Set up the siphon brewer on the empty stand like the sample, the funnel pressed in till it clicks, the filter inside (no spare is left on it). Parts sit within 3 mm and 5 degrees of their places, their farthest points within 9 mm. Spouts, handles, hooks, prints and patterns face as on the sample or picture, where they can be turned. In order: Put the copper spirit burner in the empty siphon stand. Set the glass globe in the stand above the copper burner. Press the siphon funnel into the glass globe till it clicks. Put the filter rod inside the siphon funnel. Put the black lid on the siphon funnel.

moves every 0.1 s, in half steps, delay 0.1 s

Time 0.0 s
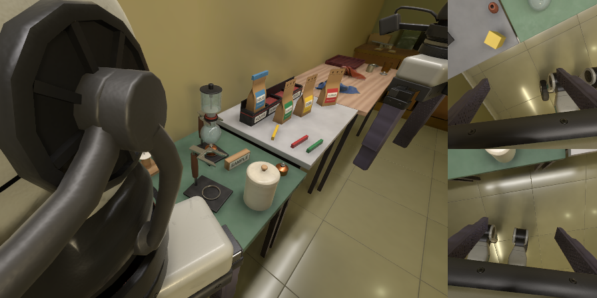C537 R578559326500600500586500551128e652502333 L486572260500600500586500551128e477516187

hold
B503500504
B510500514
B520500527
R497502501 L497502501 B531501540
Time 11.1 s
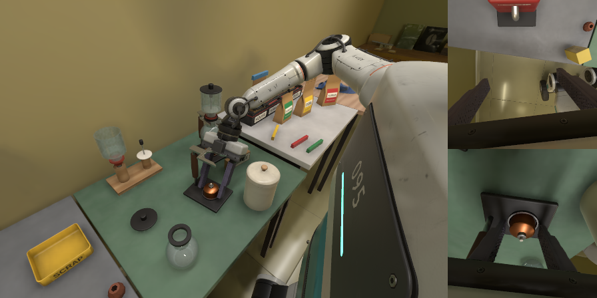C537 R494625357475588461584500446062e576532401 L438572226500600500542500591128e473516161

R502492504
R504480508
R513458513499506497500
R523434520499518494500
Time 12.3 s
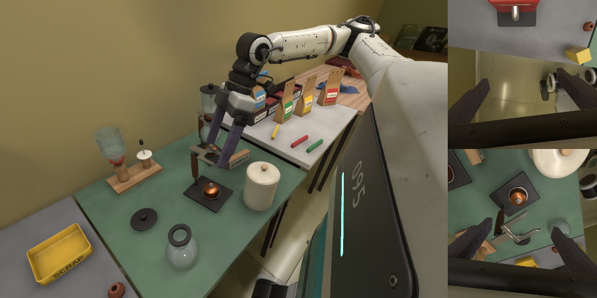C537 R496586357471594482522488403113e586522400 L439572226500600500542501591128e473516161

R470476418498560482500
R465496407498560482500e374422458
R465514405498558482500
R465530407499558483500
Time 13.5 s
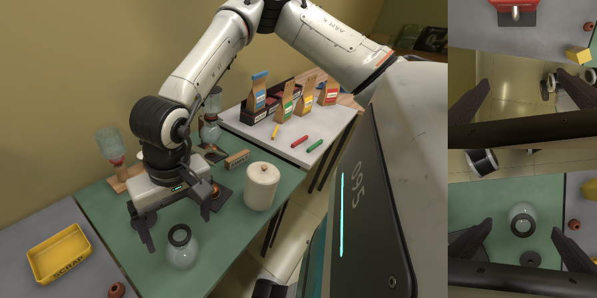C537 R480603309500600501417500444113e519503365 L438572226500600500542501591128e473516161

R500502500500500500500
hold
hold
R500512500
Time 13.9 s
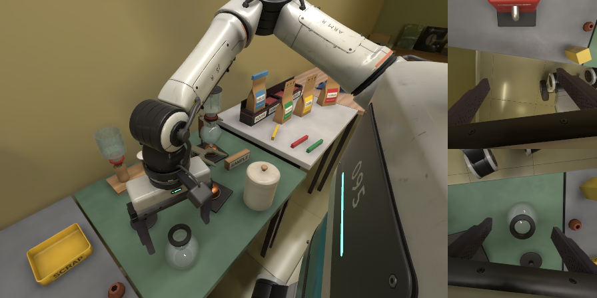C537 R480604309500600500417500444113e519503364 L438572226500600500542500591128e473516161

R500528500
R500550500
R498564499
R498572499
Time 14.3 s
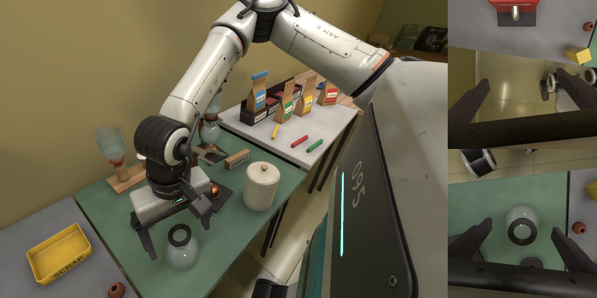C537 R480612309500600500417500444113e517507364 L438572226500600500542500591128e473516161

R500568500500500500478
R502552501
R500534500
R500516500
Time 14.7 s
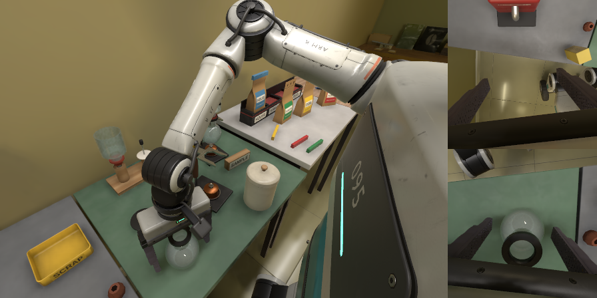C537 R480625309500600500417500444102e513515362 L438572226500600500542500591128e473516161

hold
hold
R500498500500500500460
R500500500500500500460
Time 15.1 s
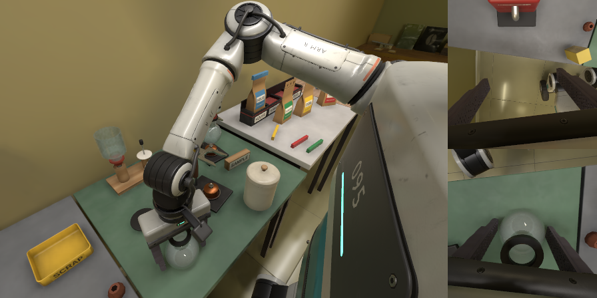C537 R480626309500600500417500444081e512516362 L438572226500600500542500591128e473516161

R500500500500500500490
R500500500500500500490
R500500500500500500490
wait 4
R500488500
R502474504500498500500
R513458516500492500500
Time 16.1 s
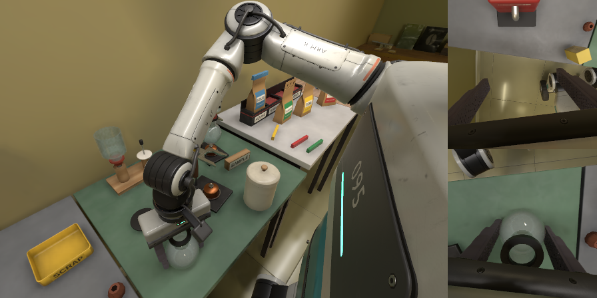C537 R480626309500600500417500444078e512515362 L438572226500600500542500591128e473516161

R530450534500486500500
R546452554500478500500
R555460565500472500500
R561466571501470498500e577472565
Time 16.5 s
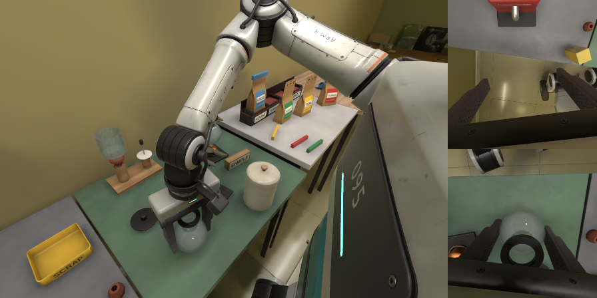C537 R486616316499600500423500436078e521509370 L438572226500600500542500591128e473516161

R563468575501470498500e583478560
R560472576499470497500e593500569
R555476580499470497500e601524572
R545484580501472498500e601540565
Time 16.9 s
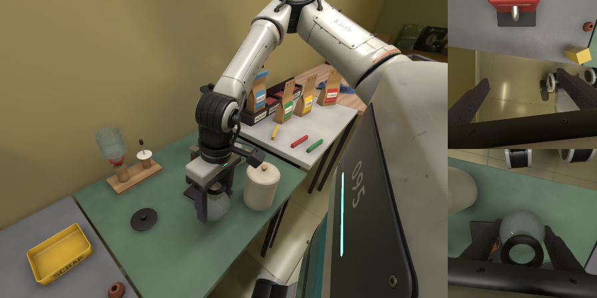C537 R500609332500600500440499420078e540505385 L438572226500600500542500591128e473516161

R534490575503476499500e589538547
R516496559503484499500
R502500537
R498502518501498498500
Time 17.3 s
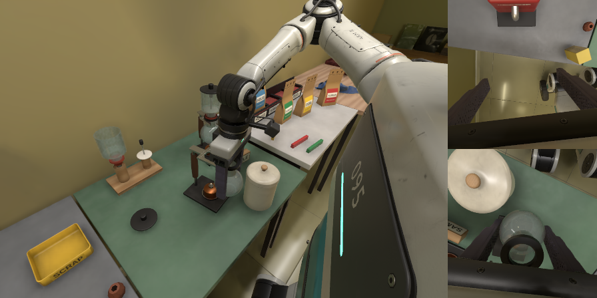C537 R507607348500600500455500411078e559513396 L439572226500600500542500591128e473517161

hold
hold
R498498499
R497498501
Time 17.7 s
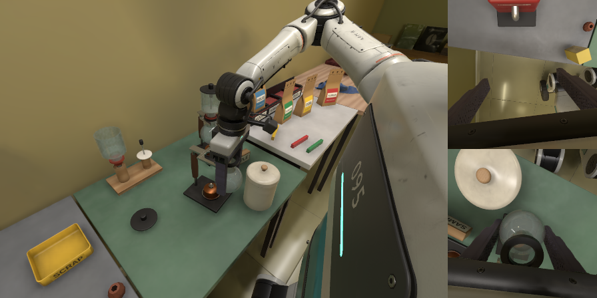C537 R507607350500600500456500410078e560513396 L438572226500600500542500591128e473516161

R491502506
R483506511
R474506514499500502500
R466504518
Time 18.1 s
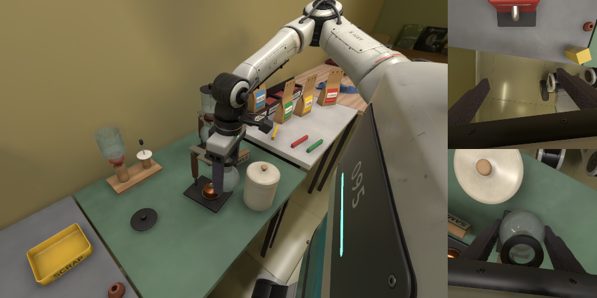C537 R504608352500600500456500410078e559513396 L438572226500600500542500591128e473516161

R465500520
R468498520502500501500
R473498518
R480500513
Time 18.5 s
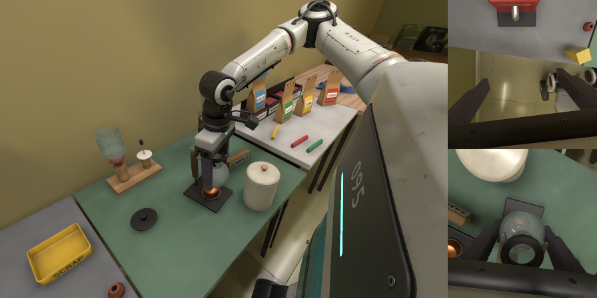C537 R497608356500600500456500410078e556514395 L438572226500600500542500591128e473516161

R487502508
R492504504
R496504502
hold
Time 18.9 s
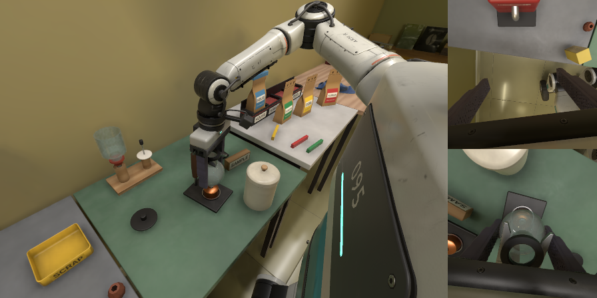C537 R495609358499600500456500410078e554515395 L438572226500600500542500591128e473516161

hold
R501502498500500500519
hold
hold
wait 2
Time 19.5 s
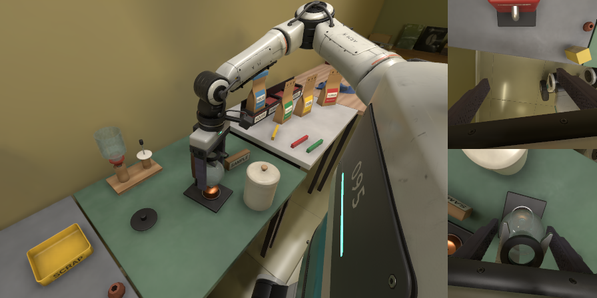C537 R495609357500600500456500410097e554515395 L438572226500600500542500591128e473516161

hold
R499492502
R499480502
R499464502e509478497
R497448501
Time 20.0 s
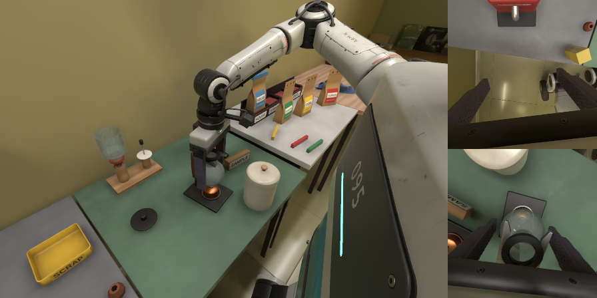C537 R495607358499600500456500410097e555514395 L438572226500600500542500591128e473516161

R481442507502496504500
R453446520502492511500
R429452525503488517500
R411456522506486521500
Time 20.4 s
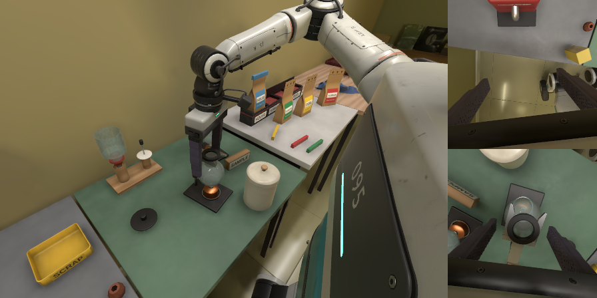C537 R490596360495600501459499409097e557510394 L439572226500600500542500591128e473516161

R401458519507486522504
R398460516506484523500e469488485
R399462515508484524500
R399462512508486524500
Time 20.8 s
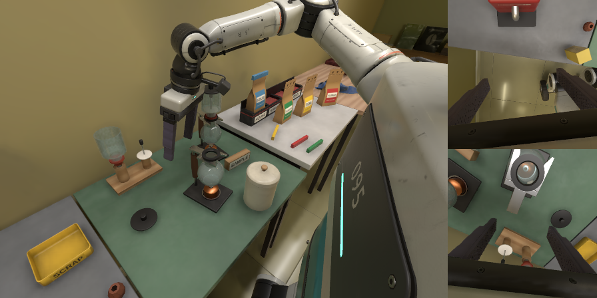C537 R469586364480598504470498405097e551508391 L438572226500600500542500591128e473516161

R397466511506486523500
R397466511506484523500
R400470510506484523500
R405474509506486523500
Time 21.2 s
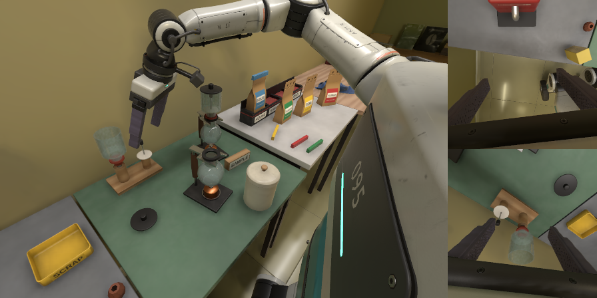C537 R447579367463593506481498402101e542508388 L438572226500600500542501591128e473516161

R423488507505490518500e468508483
R449500505502494511500e477504487
R474506502501498506500e490502493
R492504502e498504499
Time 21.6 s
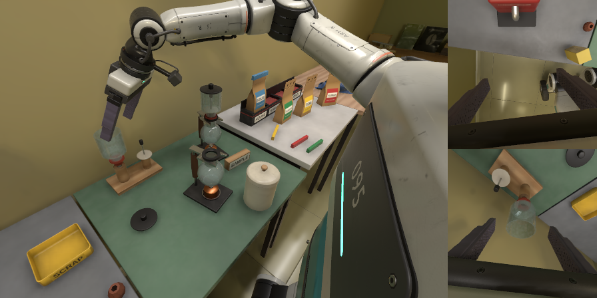C537 R430575368452587505489500401101e535510384 L438572226500600500542500591128e473516161

hold
hold
hold
hold
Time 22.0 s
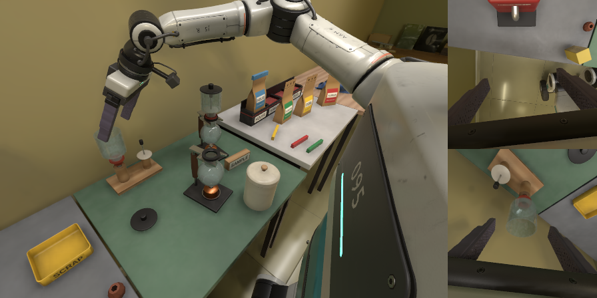C537 R429576369451587505489500401101e535510384 L438572226500600500542500591128e473517161

R494508501
R487520501
R479538503
R472550503
R469554503
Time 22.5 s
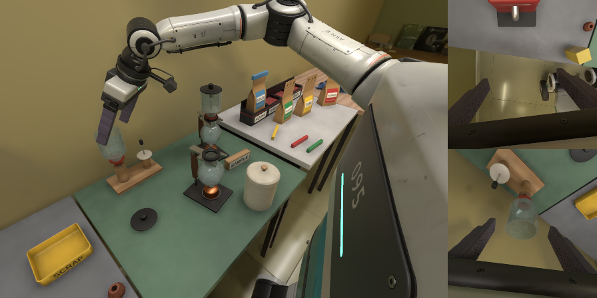C537 R426580369451587505489500401101e532513383 L438572226500600500542500591128e473516161

R469552503502500501480
R477540502
R486524500
R494510501
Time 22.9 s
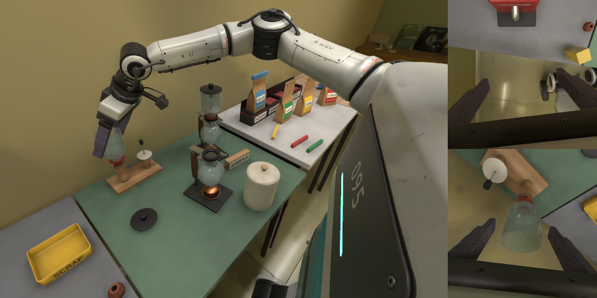C537 R420591369451587506489500401101e526519380 L438572226500600500542500591128e473516161

hold
hold
R500500500500500500460
R500500500500500500460
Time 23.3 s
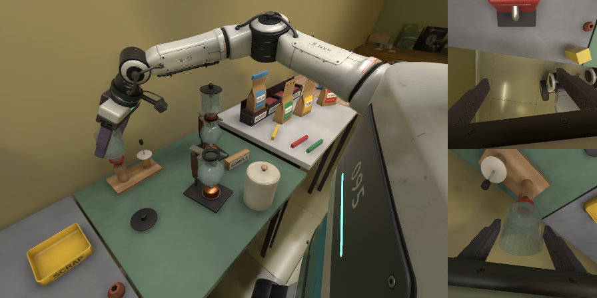C537 R419592370450587506489501401081e525520379 L438572226500600500542500591128e473516161

R500500500500500500490
R500500500500500500490
R500500500500500500490
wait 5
R500486500
R500470500
R498442499
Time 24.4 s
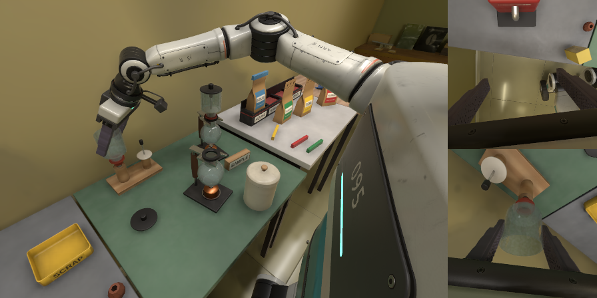C537 R419592370451587506489501401067e525520379 L438572226500600500542500591128e473517161

R500424500
R503424499500498500500
R511436498499496502500
R538446494499486502500
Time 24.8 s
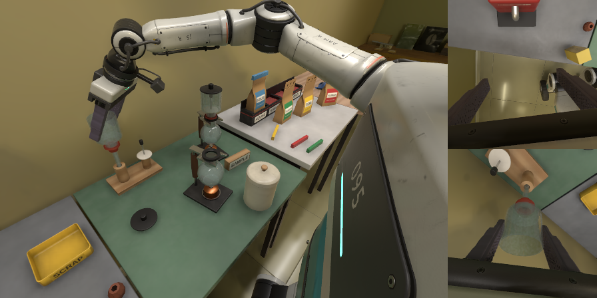C537 R420578369451587505490501401067e527514379 L438572226500600500542500591128e473516161

R565454488500474500500e563474539
R583458483500466500500
R591460481500464500500
R594462481498464499500
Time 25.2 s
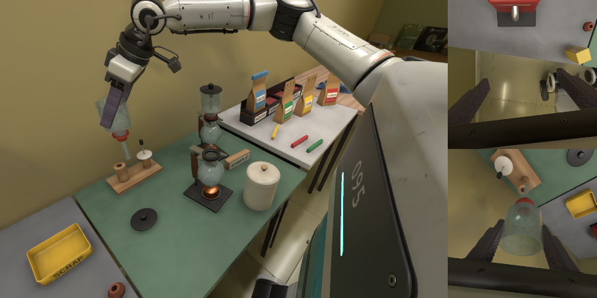C537 R432567367449586497507501400067e539509386 L438572226500600500542500591128e473516161

R597462480499462497500
R597464480499462497500
R596464482500462500500
R596466482500462500500
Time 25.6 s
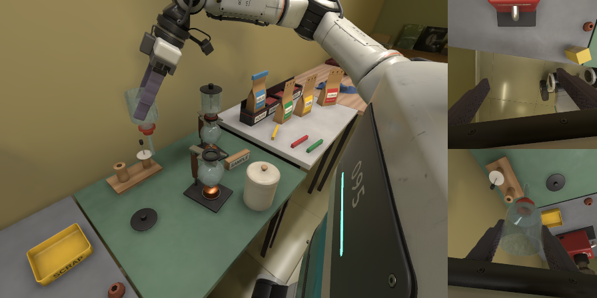C537 R453559363452586484534501406067e556510394 L438572226500600500542500591128e473516161

R597468480498462499500e565508514
R597468480499462497500
R598470483501464498500
R593476482498466499500
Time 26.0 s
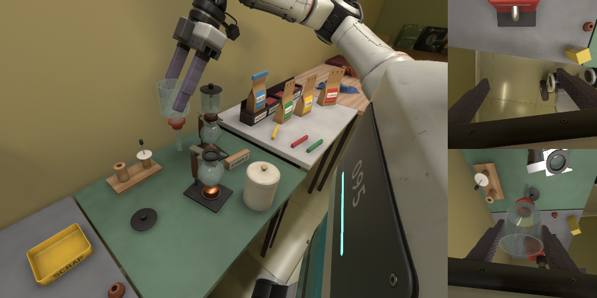C537 R474552359459586471558501419067e571513398 L438572226500600500542500591128e473516161

R585484484498468499500
R561496488499476497500
R536506493501486498500
R517508497
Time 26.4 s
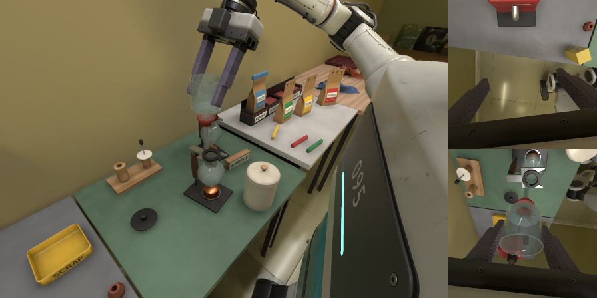C537 R491548356466586463575501434067e582517399 L439572226500600500542500591128e473516161

hold
R500500500498500499500
hold
hold
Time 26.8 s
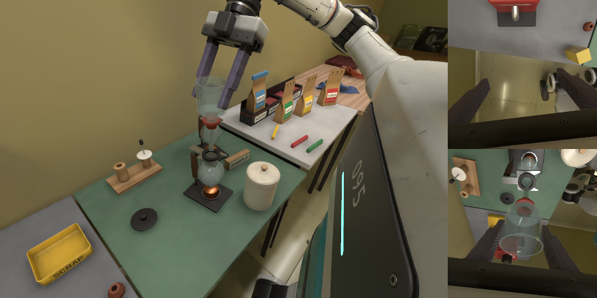C537 R493549355468587462576500436067e583518399 L438572226500600500542500591128e473516161

R500510500
R500524500
R499546502
R499564502
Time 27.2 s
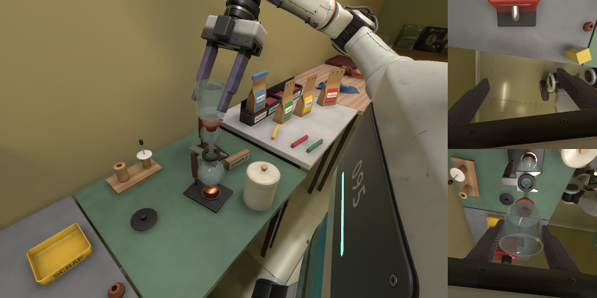C537 R493552355468587462576500436067e583519399 L438572226500600500542500591128e473516161

R500570500e516516501
R500568500
R500552500
R500538500
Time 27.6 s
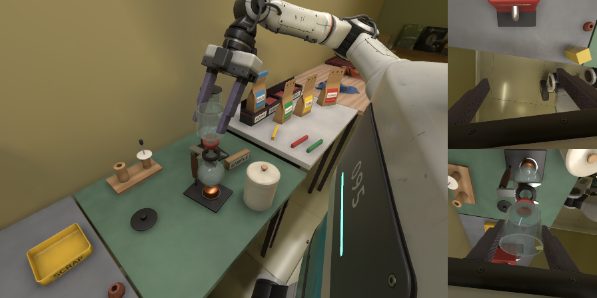C537 R493567355468587462576500436067e586523400 L438572226500600500542500591128e473516161

R500526500
R502520501
R502518501
R500518500
